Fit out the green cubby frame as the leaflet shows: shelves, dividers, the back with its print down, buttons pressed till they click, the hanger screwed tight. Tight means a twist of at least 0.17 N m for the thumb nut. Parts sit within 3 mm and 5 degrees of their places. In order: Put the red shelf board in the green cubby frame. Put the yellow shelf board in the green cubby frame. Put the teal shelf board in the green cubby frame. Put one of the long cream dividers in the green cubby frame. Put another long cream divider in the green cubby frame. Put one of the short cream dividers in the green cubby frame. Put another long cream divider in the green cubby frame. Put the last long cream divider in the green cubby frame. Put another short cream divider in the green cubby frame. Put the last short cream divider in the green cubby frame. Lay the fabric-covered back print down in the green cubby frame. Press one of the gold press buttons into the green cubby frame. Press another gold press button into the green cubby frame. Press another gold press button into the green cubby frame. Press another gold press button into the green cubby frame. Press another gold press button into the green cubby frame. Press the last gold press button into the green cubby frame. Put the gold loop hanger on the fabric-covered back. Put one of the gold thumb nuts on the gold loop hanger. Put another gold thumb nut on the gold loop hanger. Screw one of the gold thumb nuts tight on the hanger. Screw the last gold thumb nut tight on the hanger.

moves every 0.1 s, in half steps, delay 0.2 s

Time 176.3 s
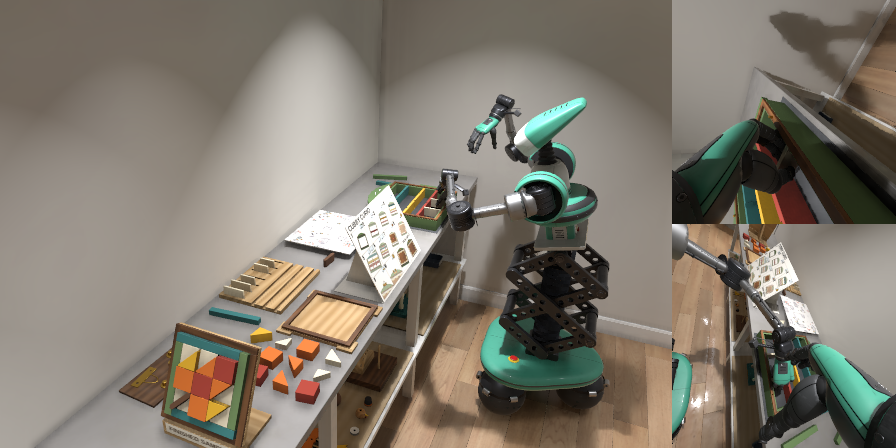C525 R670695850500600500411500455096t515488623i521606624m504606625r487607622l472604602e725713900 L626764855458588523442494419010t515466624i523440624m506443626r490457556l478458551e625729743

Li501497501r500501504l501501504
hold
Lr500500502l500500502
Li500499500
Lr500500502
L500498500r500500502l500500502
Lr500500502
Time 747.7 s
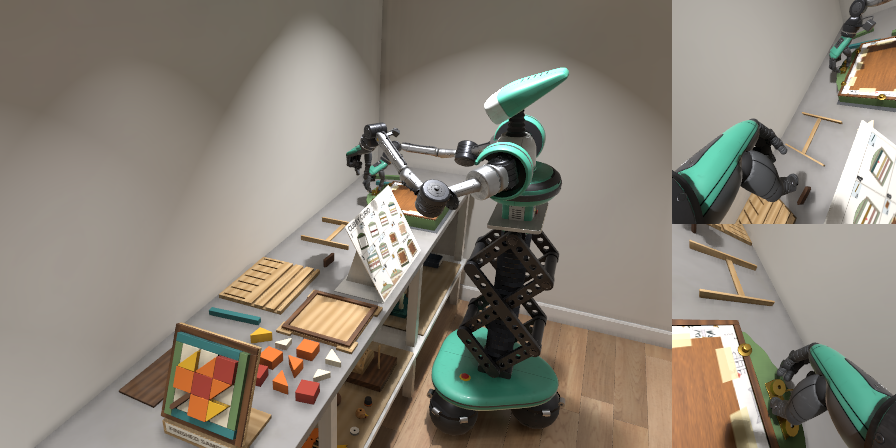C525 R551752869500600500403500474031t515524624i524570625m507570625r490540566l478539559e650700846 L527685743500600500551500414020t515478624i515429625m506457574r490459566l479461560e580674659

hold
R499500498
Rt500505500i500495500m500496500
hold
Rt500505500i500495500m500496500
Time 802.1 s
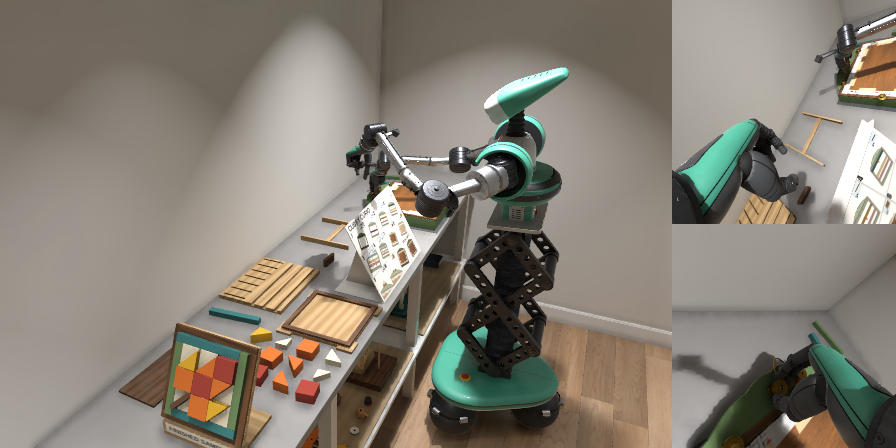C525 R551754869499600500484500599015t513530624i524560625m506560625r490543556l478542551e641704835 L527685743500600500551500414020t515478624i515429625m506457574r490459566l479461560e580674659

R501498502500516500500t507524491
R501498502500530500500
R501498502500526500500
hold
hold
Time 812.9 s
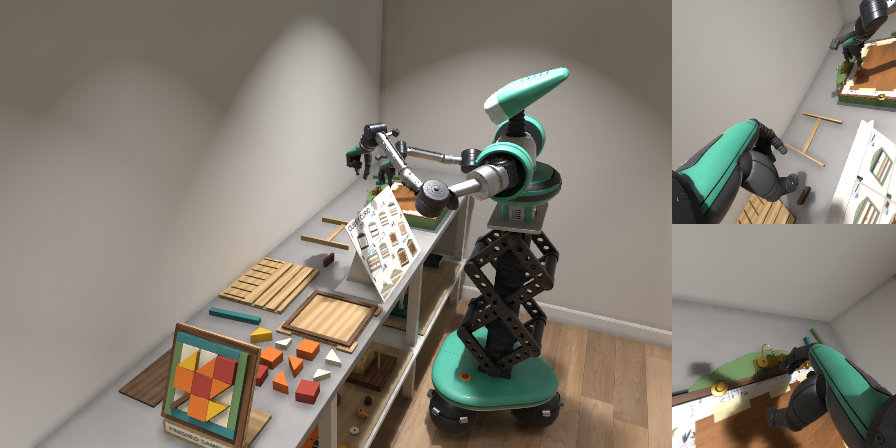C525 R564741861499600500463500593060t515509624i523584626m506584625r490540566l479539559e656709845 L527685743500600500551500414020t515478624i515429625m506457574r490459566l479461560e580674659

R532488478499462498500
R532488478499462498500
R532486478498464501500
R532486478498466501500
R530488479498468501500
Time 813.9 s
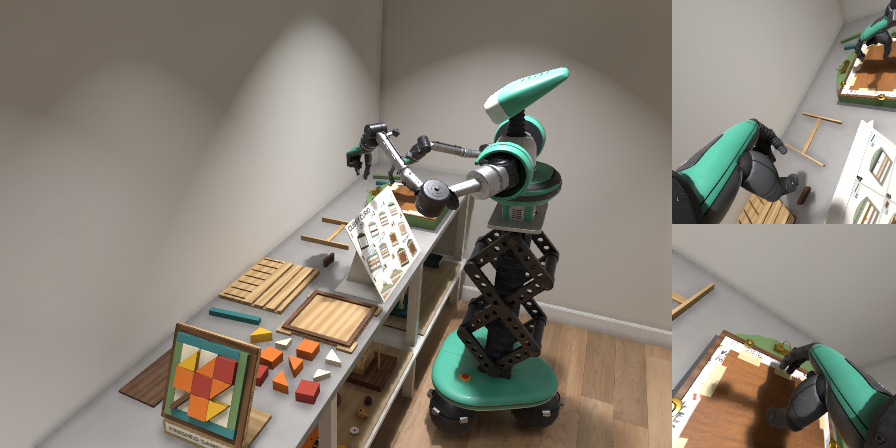C525 R578735851500600500419500559060t515509624i523584626m506584625r490540566l479539559e679706856 L528685743500600500551500414020t515478624i515429625m506457574r490459566l479461560e580674659

R500500500500500500500
hold
hold
R507490506
R515478513
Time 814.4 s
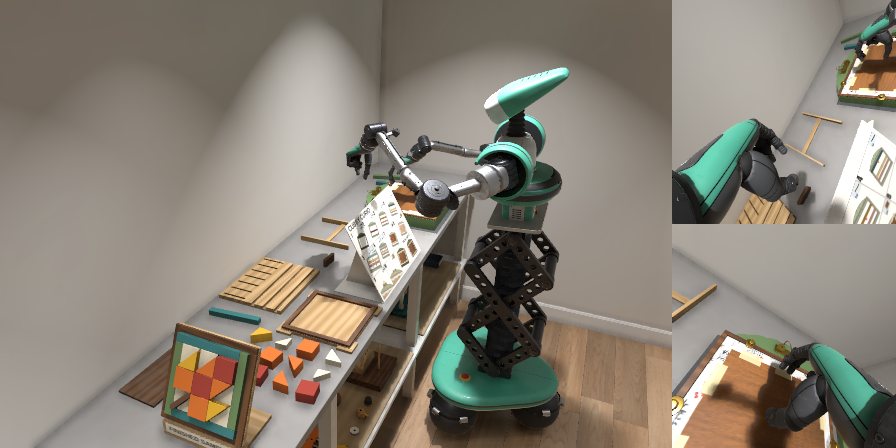C525 R578735851500600500419500558060t515509624i523584626m506584625r490540566l479539559e679706856 L528685743500600500551500414020t515478624i515429625m506457574r490459566l479461560e580674659

R528458527
R537442536
R545428545
R549422548
R550420549
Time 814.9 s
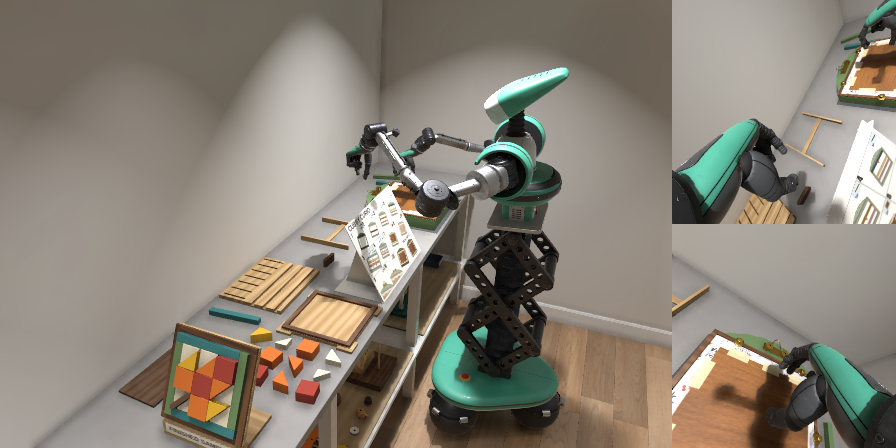C525 R584726856500600500419500559060t515509624i523584626m506584625r490540566l479539559e683702859 L527685743500600500551500414020t515478624i515429625m506457574r490459566l479461560e580674659

R547420549e541448521
R545424545
R542430542
R532450531
R521468521
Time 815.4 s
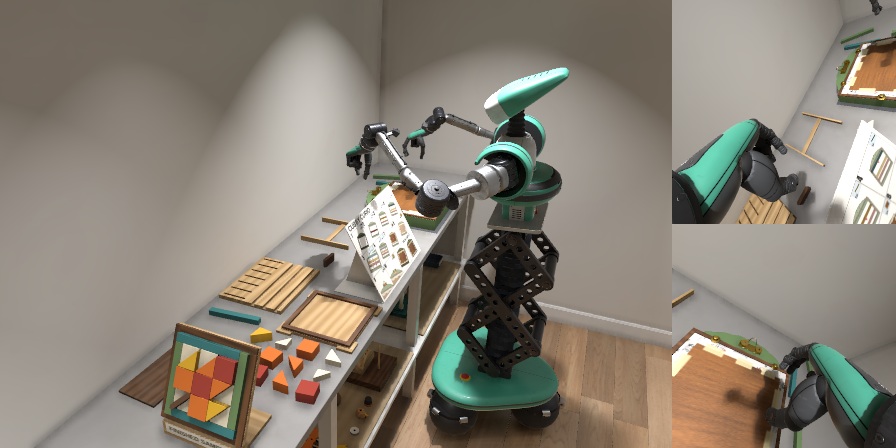C525 R596706868500600500419500558060t515509624i523584626m506584625r490540566l479539559e694690864 L528685743500600500551500414020t515478624i515429625m506457574r490459566l479461560e580674659

R510484511
hold
R500500500
hold
hold
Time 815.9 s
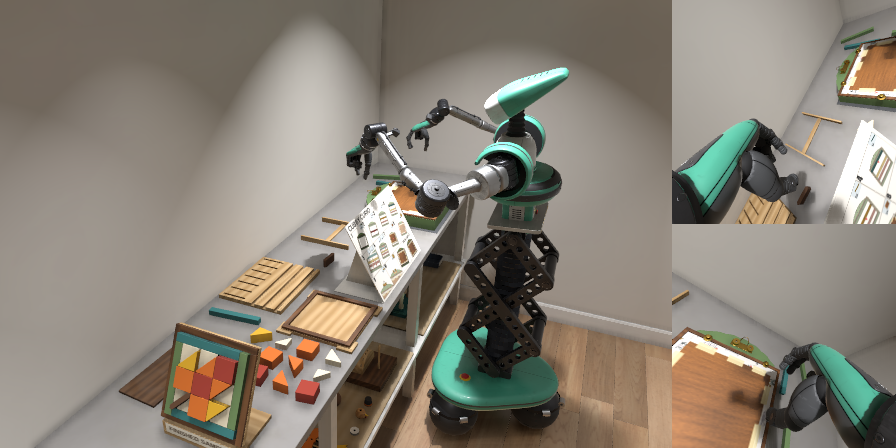C525 R599700872500600500419500558060t515509624i523584626m506584625r490540566l479539559e698685865 L527685743500600500551500414020t515478624i515429625m506457574r490459566l479461560e580674659

hold
hold
hold
hold
hold
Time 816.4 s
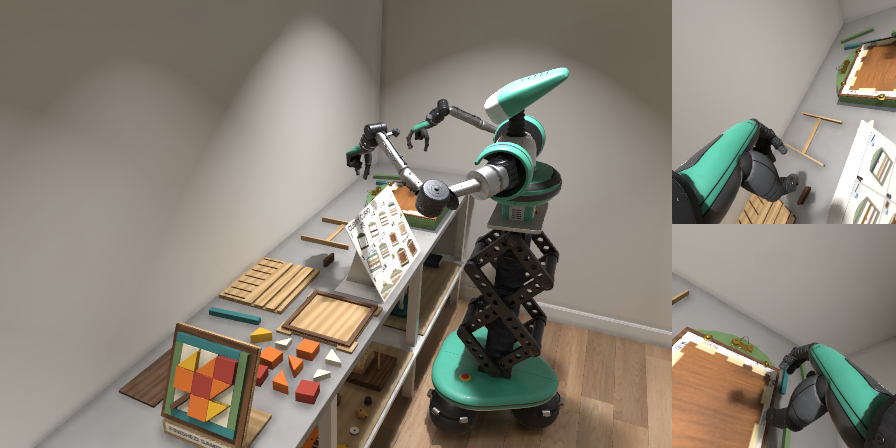C525 R599700872500600500419500558060t515509624i523584626m506584625r490540566l479539559e698685865 L528685743500600500551500414020t515478624i515429625m506457574r490459566l479461560e580674659

hold
hold
hold
hold
hold
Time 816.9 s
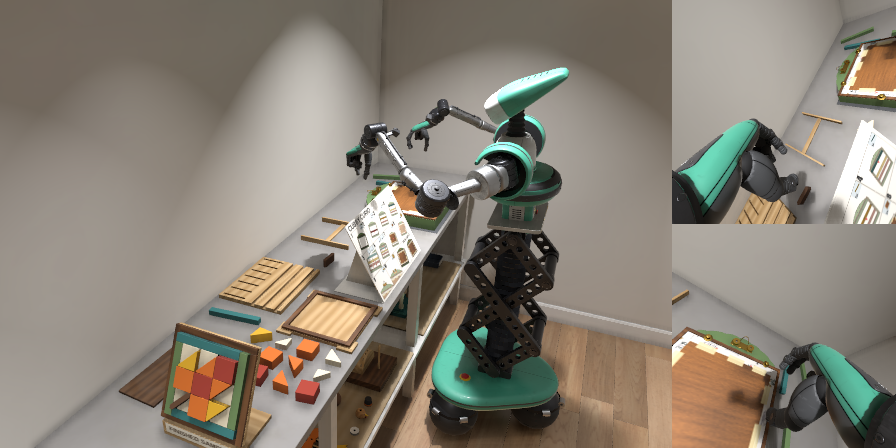C525 R599700872500600500419500558060t515509624i523584626m506584625r490540566l479539559e698685865 L527685743500600500551500414020t515478624i515429625m506457574r490459566l479461560e580674659

done
